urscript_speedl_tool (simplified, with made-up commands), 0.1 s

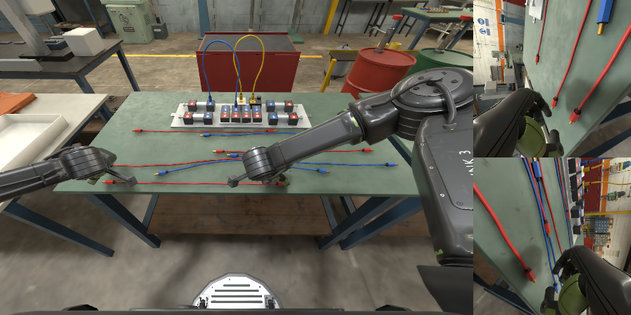R 165 475 334, 65 76 -9, 0 11 99, 13, tips 17 27 106, 17 66 108, 7 44 75, -10 40 66, -21 39 59. L -455 475 340, -65 76 -7, -1 -10 -99, 13, tips 17 -27 106, 17 -66 108, 6 -43 74, -10 -40 66, -21 -39 60. Base. Head 0 49. Camera 527, 0 75 66, 100 0 0

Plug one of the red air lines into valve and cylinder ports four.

right: speedl(in_tool([0.109, 0.017, 0.113, 0.00, 0.00, 0.00]), a=5)
right: rq_move(221)
right: set_thumb([0.000, 0.000, 0.000])
right: set_index([0.000, 0.000, 0.000])
right: set_middle([0.000, 0.000, 0.000])
right: set_ring([0.000, 0.000, 0.000])
right: set_little([0.000, 0.000, 0.000])
left: speedl(in_tool([0.122, -0.016, 0.097, 0.00, 0.00, 0.00]), a=5)
left: rq_move(221)
left: set_thumb([0.000, 0.000, 0.000])
left: set_index([0.000, 0.000, 0.000])
left: set_middle([0.000, 0.000, 0.000])
left: set_ring([0.000, 0.000, 0.000])
left: set_little([0.000, 0.000, 0.000])
set_base([0.000, 0.000, 0.00])
set_head([0.00, 0.00])
